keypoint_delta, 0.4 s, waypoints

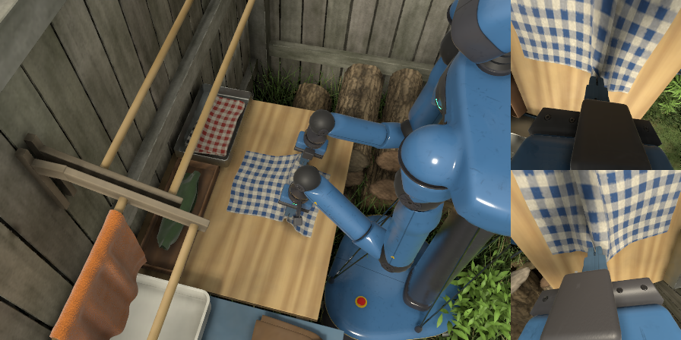R 98 1354 883, -19 98 5, -94 -20 28, 2. L 43 1354 692, -20 98 6, 94 20 -27, 2. Base. Camera 1423, -4 85 53, 100 5 0

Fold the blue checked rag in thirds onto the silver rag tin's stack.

R495483501482496507491496504 L496482502481497504490497501 B500500500
